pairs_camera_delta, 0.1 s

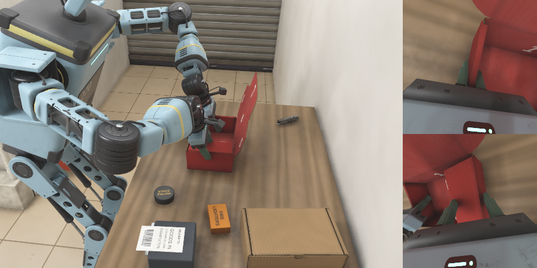R 24 47 1177, 32 61 73, -10 79 -61, 60. L 69 -25 1384, 46 75 46, -12 57 -81, 10. Base. Camera 799, 1 -82 -58

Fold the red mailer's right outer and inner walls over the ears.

R: position x=+3 y=-2 z=+4 rotation rx=+0.9 ry=+0.0 rz=-0.4 grip=-2 | L: position x=+2 y=+14 z=+10 rotation rx=-0.2 ry=+1.3 rz=-1.7 grip=-2 | base forward=+0 left=+0 turn_left=+0.0
